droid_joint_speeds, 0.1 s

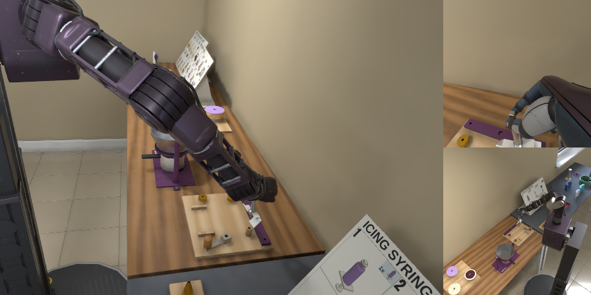R joints 68 63 -121 68 39 25 102, 514 -342 183, 16 68 -71, 97 -23 1, 0, tips 12 32 104, 14 47 105, 5 37 53, -8 34 48, -18 34 44. Torso joints 841. Base. Camera 48 -934 707, 44 76 -48, 89 -45 10

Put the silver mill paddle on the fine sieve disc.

[0.64, 0.41, -0.08, 1.08, -0.21, -0.80, 0.12, 1.00, 0.000, 0.000, 0.000, 0.000, 0.000, 0.000, 0.000, 0.000, 0.000, 0.000, 0.000, 0.000, 0.000, 0.000, 0.000, 0.000, 0.000, 0.000, 0.00]
